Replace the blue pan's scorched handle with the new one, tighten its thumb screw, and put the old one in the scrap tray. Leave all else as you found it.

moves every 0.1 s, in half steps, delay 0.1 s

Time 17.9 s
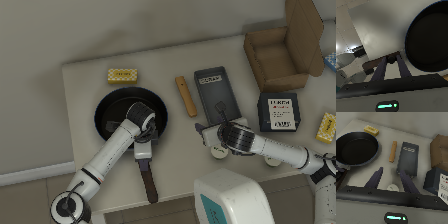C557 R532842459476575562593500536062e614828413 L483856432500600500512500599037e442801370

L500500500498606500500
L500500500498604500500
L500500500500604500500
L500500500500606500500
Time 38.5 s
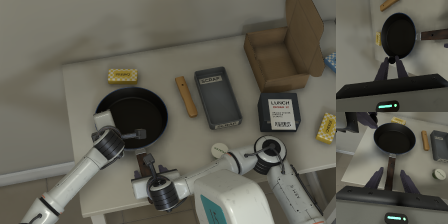C557 R486850421482575563596500527062e566801411 L457831451489574566530566431025e419795348

hold
R500500500500500500500 L500498500
R500500500
R500504502
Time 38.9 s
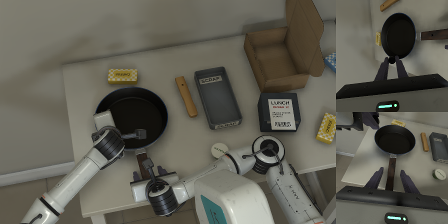C557 R486850421482575564596500527062e565801411 L457831451489574566530566431025e419795348

R497522514
R492540527
R490548533
R491546529
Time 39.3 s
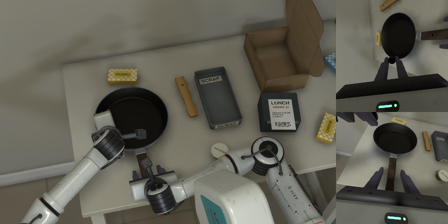C557 R484857425482575564596500527062e566805412 L457831451488574566530566431025e419795348

R494528517
hold
hold
R500498500500500500460
R500500500500500500460
